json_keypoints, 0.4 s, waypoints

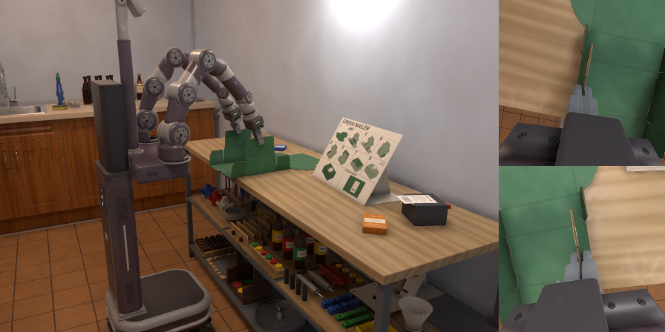R 503 -116 155, 36 -2 -93, 0 -100 3, 7. L 500 103 166, 38 3 -93, 0 -100 -3, 2. Base. Camera -478 -1796 602, 46 84 -28, 88 -48 -1
{"right": {"points": [459.4, -113.1, 267.2, 502.9, -102.7, 155.1, 502.9, -129.5, 155.8]}, "left": {"points": [455.3, 99.9, 277.3, 500.4, 91.9, 165.8, 500.4, 114.3, 166.4]}, "base": [0.0, 0.0, 0.000]}

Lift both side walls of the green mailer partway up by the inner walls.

{"right": {"points": [458.5, -104.3, 267.1, 502.6, -81.1, 154.6, 502.6, -134.9, 156.4]}, "left": {"points": [456.1, 90.1, 276.4, 501.1, 66.6, 164.3, 501.1, 121.0, 166.1]}}
